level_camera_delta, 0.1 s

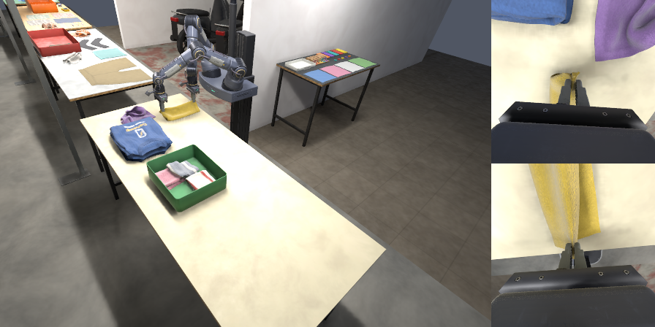R -319 963 1845, 0 100 0, -63 0 78, 5. L -512 965 1683, 0 100 0, -63 0 78, 9. Base. Camera 1045, 5 64 76, 100 -8 0

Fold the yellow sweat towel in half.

R510489488501500501495 L509488489500500500495 B500500500
